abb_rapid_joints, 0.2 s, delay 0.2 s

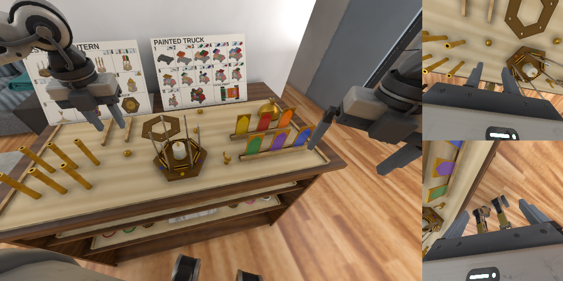R joints 112 56 -96 121 -73 94 -97, 359 -203 194, 0 0 -100, -31 -95 0, 110. L joints 117 77 -105 120 -82 96 -113, 362 333 176, 6 3 -100, 41 -91 0, 42. Torso joints 355. Base. Head 12 46. Camera 119 17 429, 68 14 -72, 21 -98 0
T_ROB_R: MoveAbsJ [112.4,55.5,-96.4,121.0,-73.0,93.6,-96.6], vmax, fine, tool0;
T_ROB_R: g_MoveTo 110.0;
T_ROB_L: MoveAbsJ [117.3,77.1,-104.6,120.3,-82.3,95.8,-112.7], vmax, fine, tool0;
T_ROB_L: g_MoveTo 41.7;
Set_torso [354.7];
Set_base [0.0,0.0,0.0];
Set_head [12.0,45.9];

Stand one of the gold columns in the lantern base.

T_ROB_L: MoveAbsJ [114.9,90.3,-103.5,114.5,-86.1,99.9,-131.0], vmax, fine, tool0;
T_ROB_L: g_MoveTo 37.7;
Set_base [0.0,0.1,0.0];
Set_head [12.1,45.9];
